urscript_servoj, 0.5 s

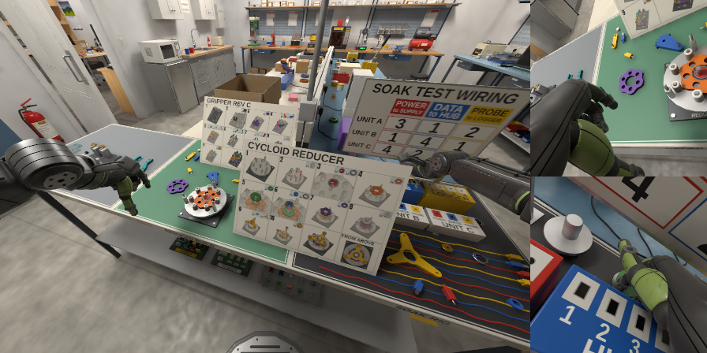R joints 90 58 -109 56 95 -37 19, 616 -516 904, 3 10 -99, 95 -30 0, 0, tips 55 104 74, 21 74 125, 4 130 120, -15 75 123, -40 122 86. L joints 83 82 -72 125 66 -76 53, 435 343 1033, 1 0 -100, -99 -14 -1, 57, tips 15 2 125, 15 -95 126, 6 -44 74, -10 -40 66, -21 -39 60. Torso joints 421. Base. Head 0 41. Camera 107 0 1398, 75 0 -66, 0 -100 0
servoj([1.5717, 1.0204, -1.9012, 0.9803, 1.6580, -0.6458, 0.3368]) # right
rq_move(255) # right
set_thumb([0.055, 0.104, 0.074]) # right
set_index([0.021, 0.074, 0.125]) # right
set_middle([0.004, 0.130, 0.120]) # right
set_ring([-0.015, 0.075, 0.123]) # right
set_little([-0.040, 0.122, 0.086]) # right
servoj([1.4410, 1.4240, -1.2498, 2.1881, 1.1513, -1.3325, 0.9274]) # left
rq_move(104) # left
set_thumb([0.015, 0.002, 0.125]) # left
set_index([0.015, -0.095, 0.126]) # left
set_middle([0.006, -0.044, 0.074]) # left
set_ring([-0.010, -0.040, 0.066]) # left
set_little([-0.021, -0.039, 0.060]) # left
set_torso([0.421])
set_base([0.000, 0.000, 0.0000])
set_head([0.0010, 0.7213])

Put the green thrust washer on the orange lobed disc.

servoj([1.5580, 1.0162, -1.8992, 0.9756, 1.6580, -0.6349, 0.3379]) # right
set_thumb([0.055, 0.104, 0.075]) # right
set_index([0.021, 0.075, 0.125]) # right
set_middle([0.004, 0.133, 0.118]) # right
set_ring([-0.015, 0.074, 0.123]) # right
set_little([-0.040, 0.123, 0.085]) # right
rq_move(105) # left
set_index([0.015, -0.096, 0.126]) # left
set_middle([0.006, -0.044, 0.075]) # left
set_ring([-0.010, -0.040, 0.065]) # left
set_little([-0.021, -0.039, 0.059]) # left
set_base([0.000, 0.000, 0.0002])
set_head([0.0028, 0.7201])
